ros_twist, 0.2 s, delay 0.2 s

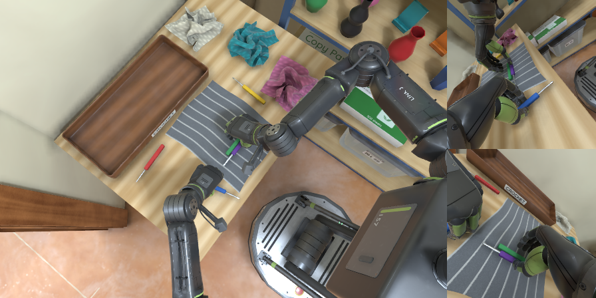R 488 -66 35, 1 0 -100, 100 -5 1, 28, tips 15 26 125, 21 68 125, 4 68 125, -13 69 122, -27 71 109. L 468 90 15, 0 0 -100, -6 100 0, 8, tips 15 -35 124, 21 -58 125, 4 -57 125, -12 -54 122, -28 -55 109. Base. Camera 375 176 933, 14 -21 -97, -81 -59 1

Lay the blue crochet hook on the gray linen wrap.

right_twist: {linear: {x: 0.000, y: -0.001, z: 0.041}, angular: {x: 0.00, y: 0.00, z: 0.00}}
right_gripper: {position: 0.029}
right_thumb: {thumb_x: 0.000, thumb_y: 0.000, thumb_z: 0.000}
right_index: {index_x: 0.000, index_y: 0.000, index_z: 0.000}
right_middle: {middle_x: 0.000, middle_y: 0.000, middle_z: 0.000}
right_ring: {ring_x: -0.004, ring_y: 0.007, ring_z: 0.000}
right_little: {little_x: -0.001, little_y: 0.008, little_z: 0.000}
left_twist: {linear: {x: 0.000, y: -0.003, z: 0.029}, angular: {x: 0.00, y: 0.00, z: 0.00}}
left_gripper: {position: 0.000}
left_thumb: {thumb_x: 0.000, thumb_y: 0.000, thumb_z: 0.000}
left_index: {index_x: 0.000, index_y: 0.000, index_z: 0.000}
left_middle: {middle_x: 0.000, middle_y: 0.000, middle_z: 0.000}
left_ring: {ring_x: 0.000, ring_y: 0.000, ring_z: 0.000}
left_little: {little_x: 0.000, little_y: 0.000, little_z: 0.000}
cmd_vel: {linear: {x: 0.000, y: 0.000}, angular: {z: 0.00}}
